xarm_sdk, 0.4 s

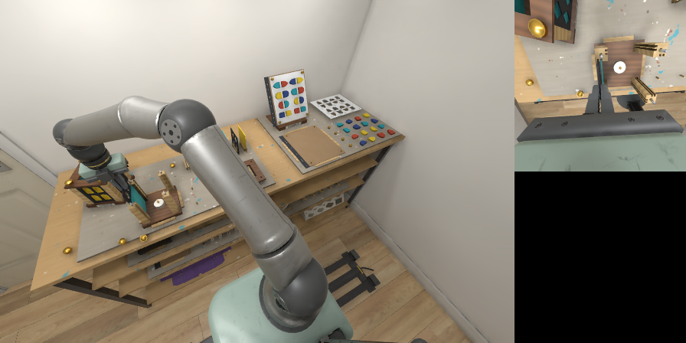R 554 361 195, 0 0 -100, 0 -100 0, 2. Base. Camera 2 116 726, 58 -29 -76, -44 -90 0
arm.set_servo_cartesian([553.7, 361.4, 194.6, 179.9, -0.2, -0.3])
arm.set_gripper_position(17)
base.move(0.0, 0.0, 0.0)

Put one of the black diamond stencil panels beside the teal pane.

arm.set_servo_cartesian([553.9, 361.3, 158.0, 180.0, -0.3, -0.3])
arm.set_gripper_position(0)
base.move(0.0, 0.2, 0.0)
